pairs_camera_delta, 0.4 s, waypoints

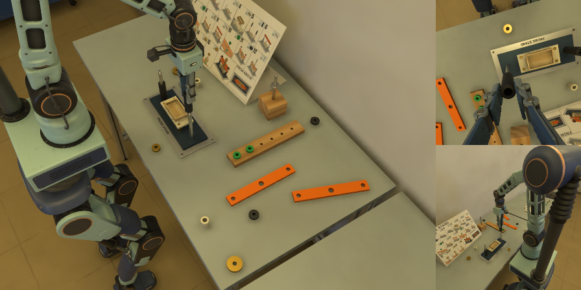R -86 -148 1269, 0 59 81, -51 -70 51, 23. Base. Camera 1168, -1 -59 -81

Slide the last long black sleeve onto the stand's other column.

position x=+1 y=+45 z=+60 rotation rx=+0.4 ry=-0.1 rz=+0.0 grip=-9 | base forward=+0 left=+0 turn_left=+0.0
